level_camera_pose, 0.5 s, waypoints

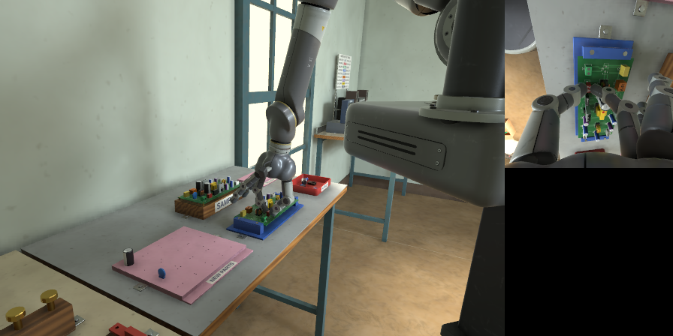R 56 368 903, -12 99 7, -86 -14 50, 4, tips 0 -15 176, 30 107 170, 0 13 178, -30 108 170. Base. Camera 419, 0 26 96, 100 -1 0
R514592476488599507414486550004t500500500i500500500m500500500r500500500 B500500500

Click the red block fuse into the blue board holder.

R514593476488599507414486550000t500505498m500492496r500499500
